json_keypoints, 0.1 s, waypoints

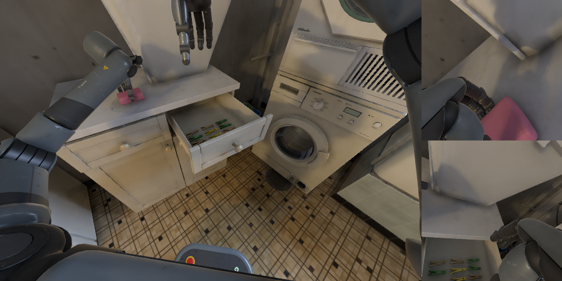R 513 103 419, 0 0 -100, 100 0 0, 96, tips 17 -13 122, 29 106 124, 6 107 125, -18 107 121. L 658 436 203, -1 1 -100, -79 -61 0, 48, tips 17 -10 124, 26 -76 125, 6 -73 125, -15 -70 122. Camera 129 10 522, 67 8 -74, 12 -99 0
{"right": {"points": [513.0, 103.2, 539.1, 454.8, 103.1, 419.2, 570.8, 103.2, 419.0], "thumb": [16.8, -12.7, 121.9], "index": [29.1, 105.9, 123.5], "middle": [5.6, 107.0, 124.6], "ring": [-18.0, 106.8, 121.1]}, "left": {"points": [659.0, 434.9, 323.1, 631.2, 415.6, 203.1, 685.0, 456.7, 203.1], "thumb": [17.0, -10.4, 123.9], "index": [26.1, -75.7, 125.2], "middle": [5.6, -73.5, 124.7], "ring": [-14.6, -69.7, 121.7]}}

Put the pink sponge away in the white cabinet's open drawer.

{"right": {"points": [512.8, 103.4, 539.3, 454.7, 103.5, 419.4, 570.7, 103.5, 419.2]}, "left": {"points": [626.2, 408.4, 322.3, 603.9, 393.4, 202.5, 645.0, 425.0, 202.1], "thumb": [17.0, -16.3, 123.9], "index": [26.1, -72.7, 124.8], "middle": [5.6, -72.0, 124.5], "ring": [-14.7, -67.2, 121.3]}}
